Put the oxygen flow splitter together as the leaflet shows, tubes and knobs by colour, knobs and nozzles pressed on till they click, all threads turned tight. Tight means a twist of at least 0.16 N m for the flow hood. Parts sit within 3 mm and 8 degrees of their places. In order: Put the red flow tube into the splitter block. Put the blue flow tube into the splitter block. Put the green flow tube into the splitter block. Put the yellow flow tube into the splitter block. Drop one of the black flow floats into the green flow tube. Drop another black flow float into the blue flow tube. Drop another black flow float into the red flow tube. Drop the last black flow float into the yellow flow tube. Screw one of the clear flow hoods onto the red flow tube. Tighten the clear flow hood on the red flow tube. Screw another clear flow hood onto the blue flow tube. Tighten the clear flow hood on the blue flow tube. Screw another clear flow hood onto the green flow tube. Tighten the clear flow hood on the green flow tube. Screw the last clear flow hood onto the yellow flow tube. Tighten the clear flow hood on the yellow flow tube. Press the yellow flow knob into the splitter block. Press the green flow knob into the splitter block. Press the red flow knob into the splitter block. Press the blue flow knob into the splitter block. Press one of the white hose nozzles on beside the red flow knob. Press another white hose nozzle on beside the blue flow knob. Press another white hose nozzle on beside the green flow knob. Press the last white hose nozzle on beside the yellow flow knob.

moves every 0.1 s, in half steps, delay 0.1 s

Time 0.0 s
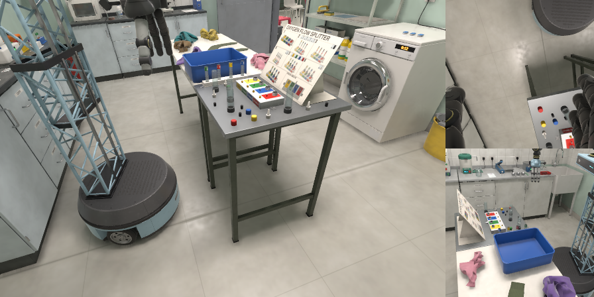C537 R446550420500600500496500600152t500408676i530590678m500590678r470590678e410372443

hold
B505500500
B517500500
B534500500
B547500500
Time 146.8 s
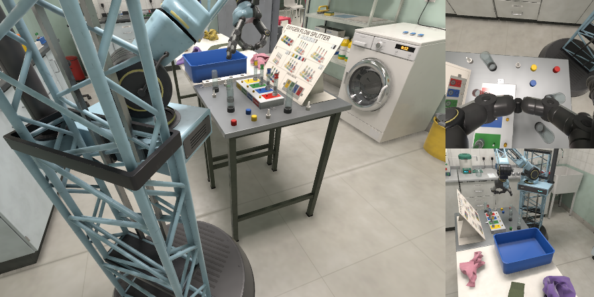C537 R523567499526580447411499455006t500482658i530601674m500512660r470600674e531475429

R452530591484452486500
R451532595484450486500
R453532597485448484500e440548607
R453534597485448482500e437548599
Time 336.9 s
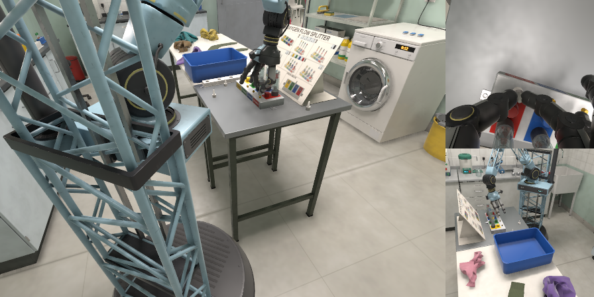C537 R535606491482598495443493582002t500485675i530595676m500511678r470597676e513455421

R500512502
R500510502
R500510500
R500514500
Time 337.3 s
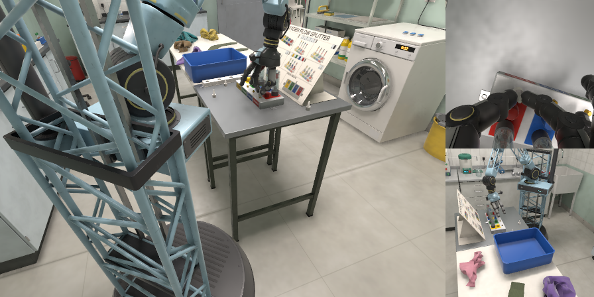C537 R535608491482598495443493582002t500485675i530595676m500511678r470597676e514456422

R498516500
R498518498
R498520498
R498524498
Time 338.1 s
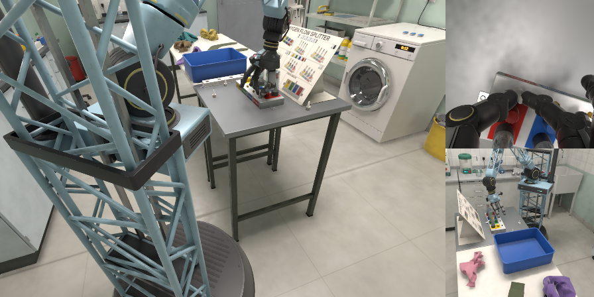C537 R535610491482598496443493582002t500485674i530595676m500511677r470597676e515457423

R500500500
hold
hold
hold
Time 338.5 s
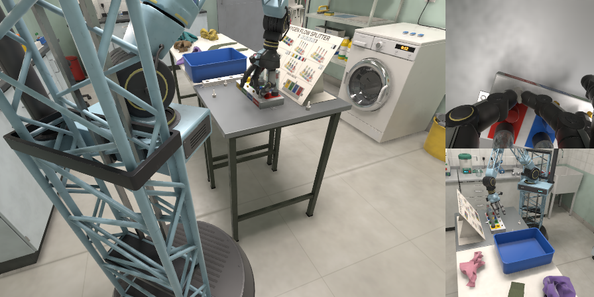C537 R535610491482598495443493582002t500485675i530595676m500511678r470597676e515456423

hold
R498502498
R498498498
R500496500
R500496500
hold
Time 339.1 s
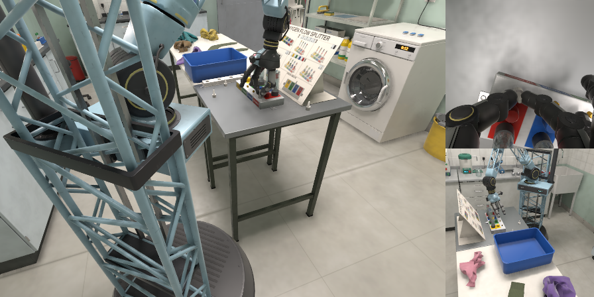C537 R535609491482598495443493582005t500483675i530595676m500512679r470597676e515456423

hold
Rt500507497m500488495
R500498500t500500499m500499500
Rt500499500m500501500
R500500500
Rt500499500m500500499
R500498500m500501500
R500484500t500495500i500502499m500505500r500502499
R500466498t500493500i500515492m500509499r500514492
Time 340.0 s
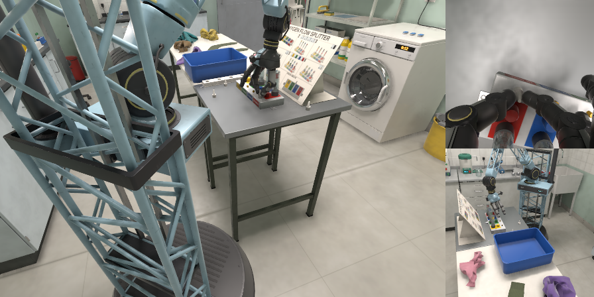C537 R535607491482598495443493582011t500481675i530596676m500515678r470598675e514456422

R499438492i500517491m500507499r500517490
R497416484500502500500t500497500i500516490m500504500r500516490
R497404468500508500500i500516489r500513490
R498406450500518500500t500501500i500513490r500511491
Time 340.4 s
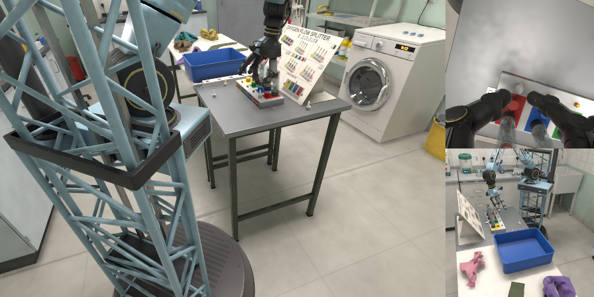C537 R534593488482598496445493583021t500476675i530615665m500521678r470616664e506447414

R507420430498534502500r500508493
R517436418498548502500i500503497r500505496
R535458415498566502500i500504496
R547474417500578502500r500501499
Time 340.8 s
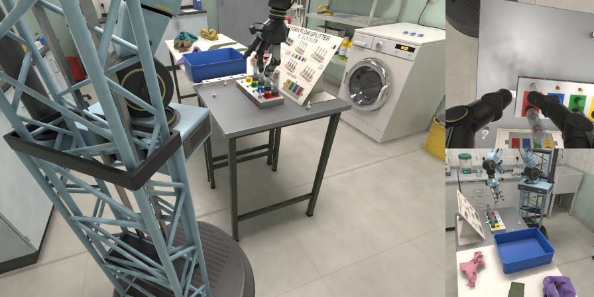C537 R539579471482598503482493598020t500477675i530621660m500521678r470625657e495438401

R559490428500586500500
R567500441498590500500
R572510456498594500500
R578516469500594500500
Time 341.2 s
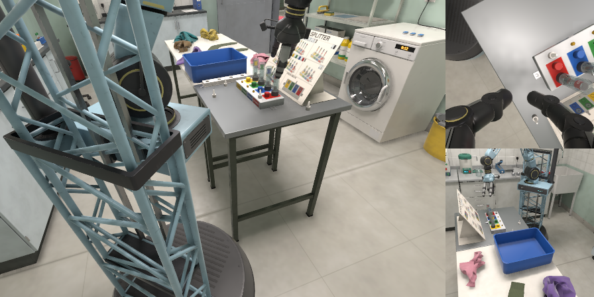C537 R553579460487598514545494589020t500477675i530621660m500521678r470624657e492435396

R583524485500592500500
R585528500500588500500
R586536517500582498500
R584542531500576498500
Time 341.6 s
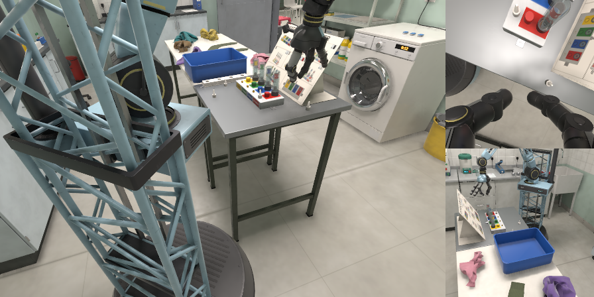C537 R570585460496598518588494547020t500477675i530621660m500521678r470624657e498439401

R576554544500564498500
R567566554500550498500
R549578553499532496500
R532584546499518496500
